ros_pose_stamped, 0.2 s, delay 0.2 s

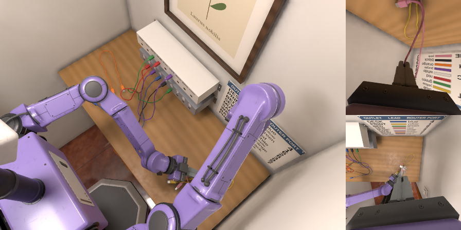R 595 -234 544, 4 1 -100, 19 -98 0, 4. L 498 -224 180, 56 -66 -50, 76 65 0, 4. Base. Camera 290 -302 1220, 26 31 -91, 78 -63 1
right_pose: {position: {x: 0.5946, y: -0.2341, z: 0.5437}, orientation: {x: -0.995, y: -0.096, z: -0.020, w: 0.002}}
right_gripper: {position: 0.0036}
left_pose: {position: {x: 0.4979, y: -0.2238, z: 0.1795}, orientation: {x: 0.364, y: 0.787, z: -0.208, w: 0.452}}
left_gripper: {position: 0.0036}
base: {forward: 0.0000, left: 0.0000, turn_left: 0.000}

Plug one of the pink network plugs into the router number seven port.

right_pose: {position: {x: 0.5944, y: -0.2338, z: 0.5439}, orientation: {x: -0.995, y: -0.096, z: -0.020, w: 0.002}}
right_gripper: {position: 0.0000}
left_pose: {position: {x: 0.4974, y: -0.2229, z: 0.1763}, orientation: {x: 0.364, y: 0.787, z: -0.208, w: 0.453}}
left_gripper: {position: 0.0000}
